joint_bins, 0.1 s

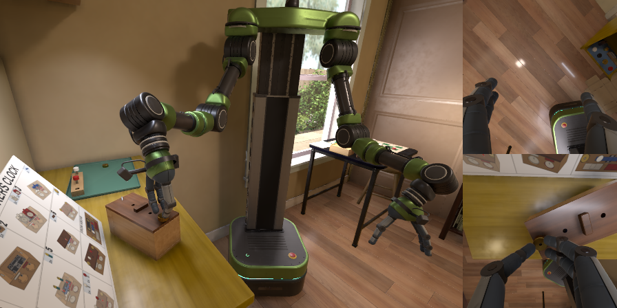R joints 24 42 65 34 -88 121, 700 -426 943, -1 -1 -100, -77 -64 2, 13, tips 0 -16 145, 12 15 146, -12 15 147. L joints 16 22 68 41 -100 58, 613 282 767, 22 -6 -97, -25 -97 0, 126, tips 0 75 145, 12 -74 147, -12 -74 147. Torso joints 615. Base. Camera 1159 -273 1258, -94 2 -34, 1 100 3

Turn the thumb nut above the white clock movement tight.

128 139 107 129 109 89 25 128 128 128 128 128 128 128 128 128 128 128 128 128 128 128 255 128 128 128 128 128 128 128 128 128 128 128 128 128
